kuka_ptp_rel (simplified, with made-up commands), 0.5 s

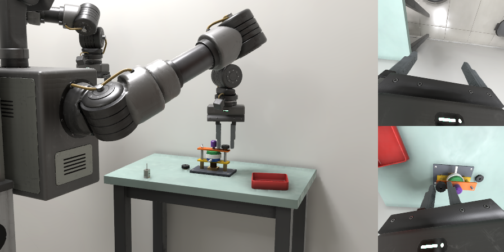R joints 122 30 -124 90 -74 27 122, 571 -302 92, 0 0 -100, -39 92 0, 29. L joints 135 16 -124 88 -74 43 155, 547 191 206, 0 0 -100, 0 100 0, 110. Torso joints 562. Base. Camera -719 -887 379, 86 48 -16, 48 -87 1

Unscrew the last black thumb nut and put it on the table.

R: PTP_REL {A1 1.63, A2 -0.69, A3 -3.38, A4 0.88, A5 3.24, A6 1.26, A7 -21.54}
R: GRIP(13.9)
L: PTP_REL {A1 -0.02, A2 -0.07, A3 -0.03, A4 -0.10, A5 -0.01, A6 0.04, A7 -0.05}
